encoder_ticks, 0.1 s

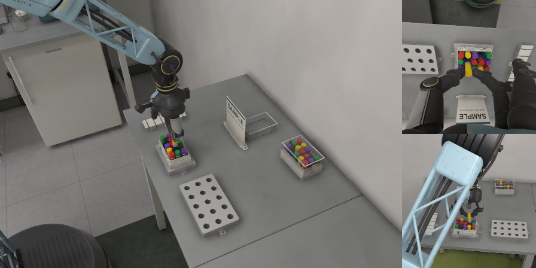R joints 48 40 35 107 -29 42 -81, 656 -222 145, 1 4 -100, 12 99 5, 13, tips 0 -20 176, 30 102 174, 0 16 178, -30 101 174. Torso joints 583. Base. Camera 349 -1009 910, 34 65 -68, 86 -50 -5
2594,2502,2444,3269,1721,2530,1128,13,0,-20,176,30,102,174,0,16,178,-30,101,174,583,0,0,2048

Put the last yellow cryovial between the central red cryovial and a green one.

2575,2515,2424,3273,1703,2509,1146,1,0,-13,173,30,102,174,0,5,174,-30,108,170,583,0,0,2048
